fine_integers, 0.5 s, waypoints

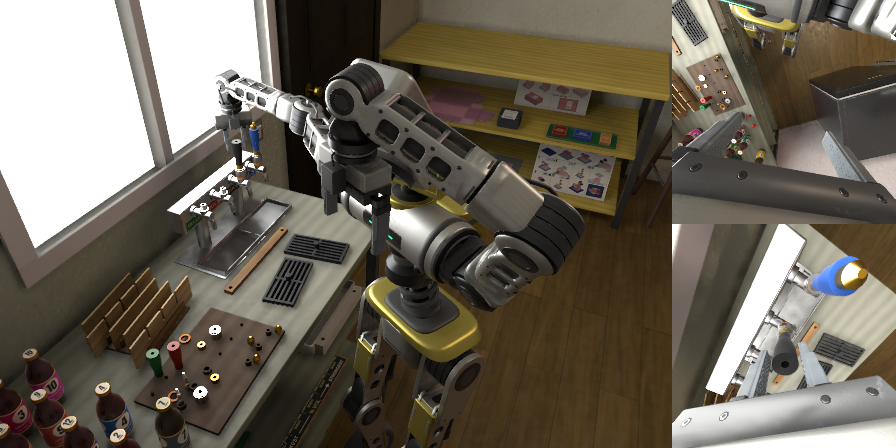R 71 -775 316, 0 0 -100, -96 28 0, 39. L 280 136 643, 0 0 -100, 0 100 0, 110. Base. Camera 665 661 1124, -45 -67 -59, -82 57 -1
7064,-77508,31639,-18773,25160,59,3886,28007,13571,64287,-5,-31416,-9,11000,0,0,0

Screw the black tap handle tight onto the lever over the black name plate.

7070,-77493,31720,-29221,11472,-38,3886,28007,13686,64291,-4,-31413,-2,11000,-1,1,2
